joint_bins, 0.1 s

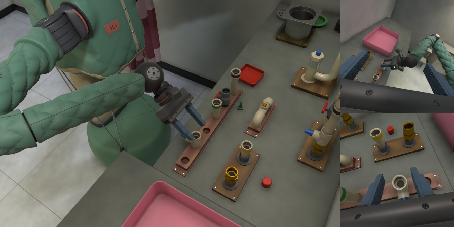R joints 113 66 -112 138 -135 72 84, 680 -280 104, 76 -3 -65, -4 -100 0, 52. L joints 77 40 -36 116 -71 60 6, 642 39 453, 12 -96 -26, -97 -17 18, 110. Torso joints 468. Base. Camera 954 -723 817, -40 49 -77, 83 56 -8

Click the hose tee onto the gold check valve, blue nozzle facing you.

125 127 128 126 125 127 129 121 128 128 128 128 128 128 128 255 128 128 128 128
